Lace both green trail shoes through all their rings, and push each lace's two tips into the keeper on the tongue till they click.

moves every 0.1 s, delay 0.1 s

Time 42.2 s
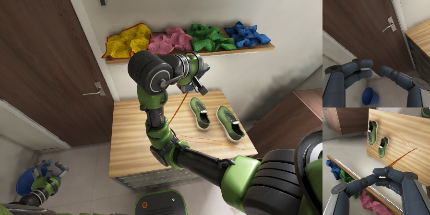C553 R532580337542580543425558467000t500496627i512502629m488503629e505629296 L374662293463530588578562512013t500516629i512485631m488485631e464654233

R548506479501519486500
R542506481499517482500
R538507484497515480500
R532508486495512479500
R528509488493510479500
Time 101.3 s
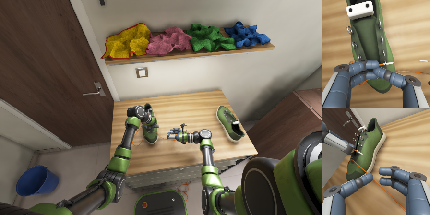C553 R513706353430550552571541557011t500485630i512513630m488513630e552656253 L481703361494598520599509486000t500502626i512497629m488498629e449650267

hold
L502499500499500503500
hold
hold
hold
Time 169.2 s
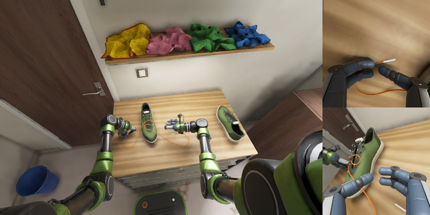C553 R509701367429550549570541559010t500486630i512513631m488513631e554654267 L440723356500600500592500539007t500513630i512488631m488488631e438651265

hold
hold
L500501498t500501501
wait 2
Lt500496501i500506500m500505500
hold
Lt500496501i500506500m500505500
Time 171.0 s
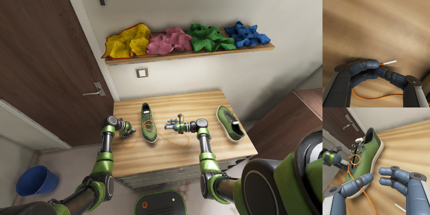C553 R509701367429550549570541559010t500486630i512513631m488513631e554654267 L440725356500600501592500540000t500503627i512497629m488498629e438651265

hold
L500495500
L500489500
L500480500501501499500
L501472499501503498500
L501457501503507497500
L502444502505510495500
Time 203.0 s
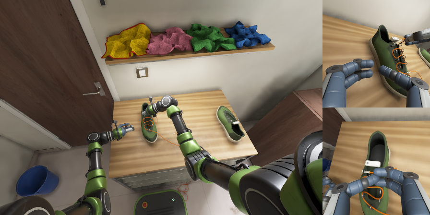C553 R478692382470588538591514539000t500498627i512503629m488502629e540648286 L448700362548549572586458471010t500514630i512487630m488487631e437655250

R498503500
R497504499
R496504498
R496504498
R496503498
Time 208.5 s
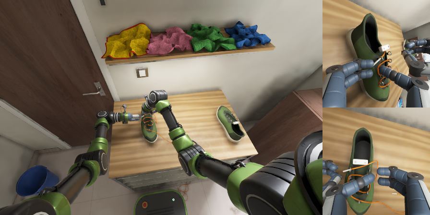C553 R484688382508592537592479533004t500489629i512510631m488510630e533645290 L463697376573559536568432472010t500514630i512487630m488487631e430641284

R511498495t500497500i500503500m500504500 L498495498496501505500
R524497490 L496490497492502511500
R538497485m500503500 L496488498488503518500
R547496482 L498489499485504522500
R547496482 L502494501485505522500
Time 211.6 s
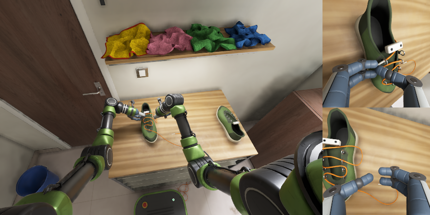C553 R504686374507592537592479533010t500486629i512513631m488513631e543651279 L465700376545588512589457483000t500506629i512494630m488495630e435638289

Lt500491494i500507496m500507496
Lt500495497i500505497m500504498
Lt500497499i500503498m500502499
Lt500499500i500502499m500501500
Lm500501500
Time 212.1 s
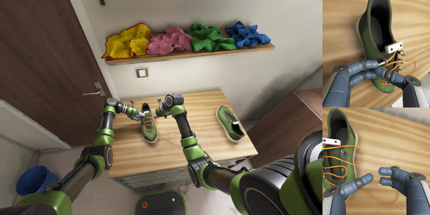C553 R504686374507592537592479533010t500486629i512513631m488513631e543651279 L465700376545588512589457483000t500503628i512495630m488496630e435638289

hold
L498498498
L494497497
L488496495
L481494492
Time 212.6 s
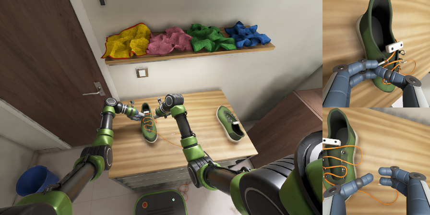C553 R504686374507592537592479533010t500486629i512513631m488513631e543651279 L464700376545588512589457483000t500504628i512495631m488496630e435638289

L477494489
L476493488
L480495489
L488496493
hold
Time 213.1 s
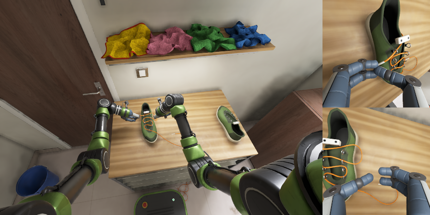C553 R504686374507592537592479533010t500486629i512513631m488513631e543651279 L455698373545588512589457483000t500504628i512495631m488496630e432640286

hold
L500499499
hold
hold
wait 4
L491502495501502504500
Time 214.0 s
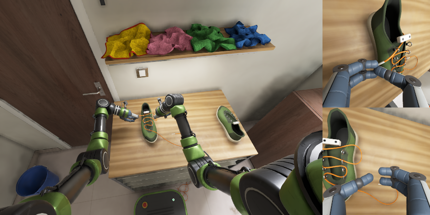C553 R504686374507592537592479533010t500486629i512513631m488513631e543651279 L454698372545588512589457483000t500504628i512495631m488496630e432640285

L479505491503504509500
L462509484505508516500
L448513478506511522500
L435517473506514528500
L428519471505516531500
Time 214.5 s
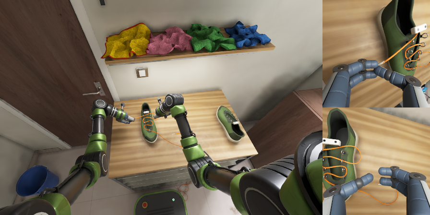C553 R504686374507592537592479533010t500486629i512513631m488513631e543651279 L444701368533593513592471475000t500504628i512495631m488496630e431642282

L427520470504516531500
L431518472503516530500
L443515477501513525500
L458512484500510520500
L477511498500506512500
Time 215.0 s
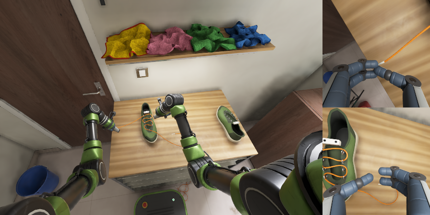C553 R504686375507592537592479533010t500486629i512513631m488513631e543651279 L415709358497599516588510454000t500504628i512495631m488496630e429646275

L493512512501503506500
L505515527501502501500
L512519536502501499500
L514521541502500498500
L514522539502500497500
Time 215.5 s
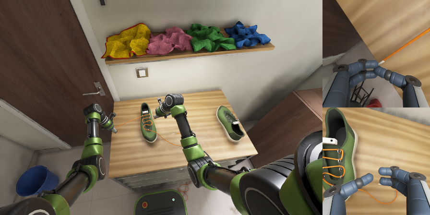C553 R504686375507592537592479533010t500486629i512513631m488513631e543651280 L411715364489598518584519449000t500504628i512495630m488496630e428642281

L511521527
L507518515
L504512505
hold
hold
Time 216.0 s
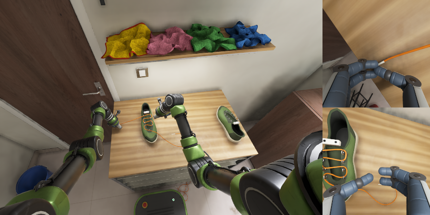C553 R504686374508592537592479533010t500486629i512513631m488513631e543651279 L415723374491598519585517450000t500504628i512495630m488496630e426631295

hold
hold
hold
hold
R507505496497499500500t500499500i500502500m500501500
R515511492495498500500 Lt500502500i500499499m500499499
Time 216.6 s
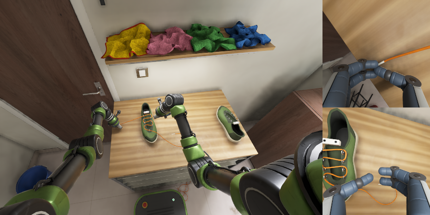C553 R504686374507592537592479533010t500486629i512513631m488513631e543651279 L415724375491598519585517450000t500504628i512495630m488496630e426631296

R526521487491496500500m500501500 Lt500508501i500494500m500493500
R535529482487495501500t500499500 L501498498t500511501i500491500m500490500
R545537477483494502500 L501493498t500510502i500492501m500491501
R551542473481493502500 L502487498501500500500
R552542473481492502500 L506481494504498497500t500502500i500498500
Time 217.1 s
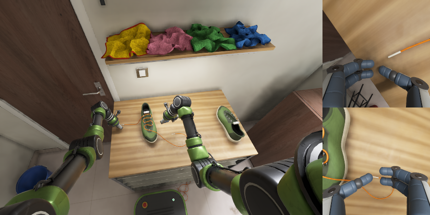C553 R517697368505597522590486542013t500484629i512515631m488514631e546651278 L415723374491598519585517450010t500514629i512487631m488487630e426631296

R547538475483493502500 L513479487507496492500
R537530480486494502500 L525480475514493484500
R527522484490496502500 L537482463520490476500
R517514489494497501500 L550482452526487467500
L558481444529485459500
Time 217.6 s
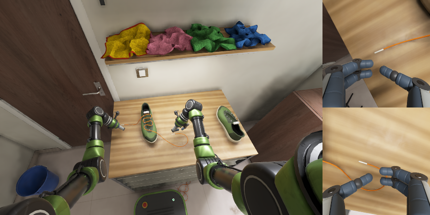C553 R532711359500600502586499551013t500484629i512515631m488514631e551651280 L424716367507594534591508459012t500515629i512486631m488485631e429644277

R504502497 L561480443529486456500
L558481446527487456500
L549483456523490463500
L537487466517492470500
L523492479511495480500
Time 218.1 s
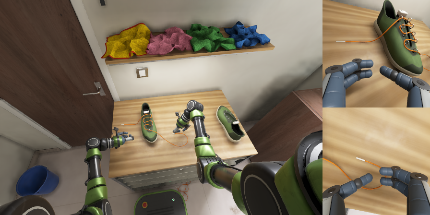C553 R534712359500600501585500552013t500484629i512515631m488514631e551651281 L447708348542561567591469472012t500515629i512486631m488485631e440656242

L512496488
hold
hold
hold
hold
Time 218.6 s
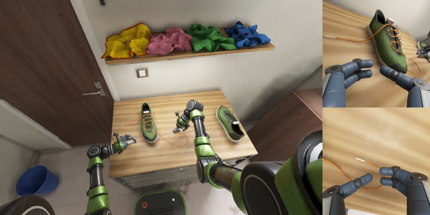C553 R534712359500600501585500552013t500484629i512515631m488514631e551651281 L451706344547550573587459472012t500515629i512486631m488485631e443656234

hold
hold
hold
hold
R496507498500501500500i500499500
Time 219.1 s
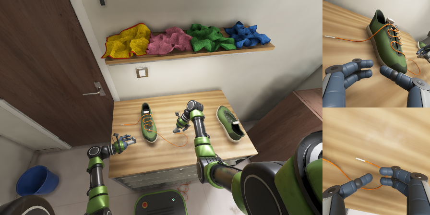C553 R534712359500600501585500552013t500484629i512515631m488514631e551651281 L451706344547550573587459472012t500515629i512486631m488485631e443656234

R492516497500502500500t500503499i500497499m500497499
R489524496500503500500t500503500i500497500m500498500
R489526495500503500500t500504498i500497499m500497499
R491523496t500501500i500499500m500499500
R495518497t500500501
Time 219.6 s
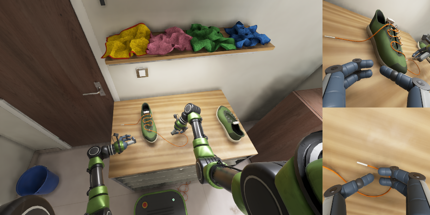C553 R531720358500600500587500549007t500488628i512512630m488512630e551651281 L451706344547550573587459472012t500515629i512486631m488485631e443656234

R498514499
R500511499
R500507499
R500504499
hold
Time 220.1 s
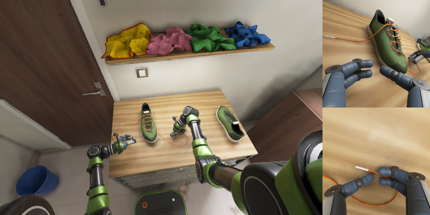C553 R530725358500600500587500549008t500487629i512512630m488512630e550651281 L451706344547550573587459472012t500515629i512486631m488485631e443656234

hold
hold
Rt500504501i500495501m500496501
hold
Rt500504501i500495500m500495500
Rt500504501i500495500m500495500
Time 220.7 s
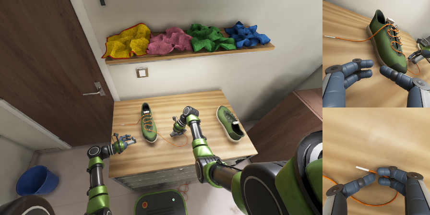C553 R530725358500600500587500549001t500491629i512509631m488509631e550651282 L451706344547550573587459472012t500515629i512486631m488485631e443656235

Rt500504498i500496498m500496498
Rt500508495i500492496m500493496
Rt500512491i500490493m500490493
Rt500510493m500491495
Ri500492495 L500499499
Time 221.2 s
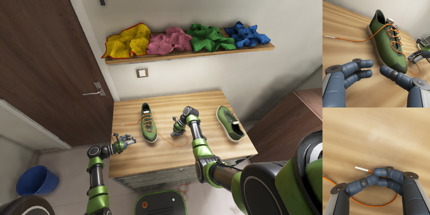C553 R530725358500600500587500549000t500497626i512503629m488503629e550651282 L451706344547550573587459472012t500515629i512486631m488485631e443656234

hold
hold
hold
hold
hold
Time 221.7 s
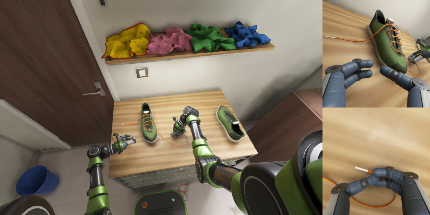C553 R530725358500600500587500549000t500497626i512503629m488502628e550651282 L451706344547550573587459472012t500515629i512486631m488485631e443656234

hold
hold
hold
hold
hold
